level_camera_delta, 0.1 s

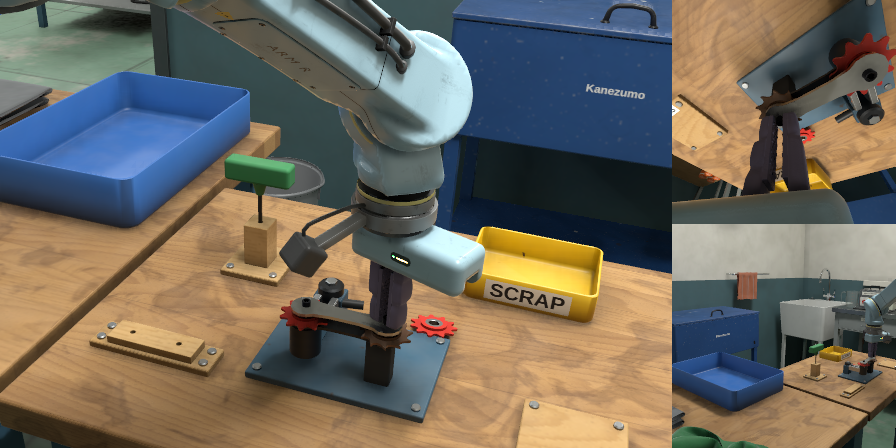R 57 384 549, 0 100 0, -77 0 64, 7. Camera 1272, 2 48 88, 100 -4 0

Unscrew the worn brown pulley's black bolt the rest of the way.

R499500499501445500494
